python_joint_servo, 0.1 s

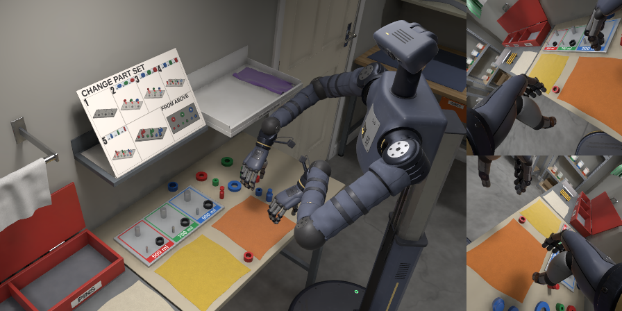R joints 37 49 -63 107 61 -47 -10, 457 -135 182, 0 0 -100, 51 86 0, 61, tips 15 8 124, 21 85 126, 4 85 126, -12 85 122, -27 87 110. L joints 53 23 -100 123 15 -108 117, 361 48 195, 0 0 -100, -95 -31 0, 61, tips 15 -9 125, 21 -85 125, 4 -85 125, -13 -86 122, -28 -87 109. Torso joints 900. Base. Camera 536 1306 1431, 1 -79 -62, -100 -4 4
right.servo_j([0.644, 0.859, -1.108, 1.871, 1.057, -0.828, -0.176])
right.gripper.move(0.061)
right.move_thumb(0.015, 0.008, 0.124)
right.move_index(0.021, 0.085, 0.126)
right.move_middle(0.004, 0.085, 0.126)
right.move_ring(-0.012, 0.085, 0.122)
right.move_little(-0.027, 0.087, 0.110)
left.servo_j([0.918, 0.396, -1.753, 2.142, 0.266, -1.882, 2.040])
left.gripper.move(0.061)
left.move_thumb(0.015, -0.009, 0.125)
left.move_index(0.021, -0.085, 0.125)
left.move_middle(0.004, -0.085, 0.125)
left.move_ring(-0.013, -0.086, 0.122)
left.move_little(-0.028, -0.087, 0.109)
torso.move(0.900)
base.move(0.000, 0.000, 0.000)

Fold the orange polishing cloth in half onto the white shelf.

right.servo_j([0.615, 0.789, -1.131, 1.745, 1.029, -0.759, -0.216])
right.move_thumb(0.015, 0.009, 0.124)
right.move_index(0.021, 0.084, 0.126)
right.move_middle(0.004, 0.084, 0.126)
left.servo_j([0.826, 0.323, -1.757, 2.002, 0.218, -1.912, 2.149])
left.move_index(0.021, -0.084, 0.126)
left.move_little(-0.028, -0.088, 0.109)
torso.move(0.901)
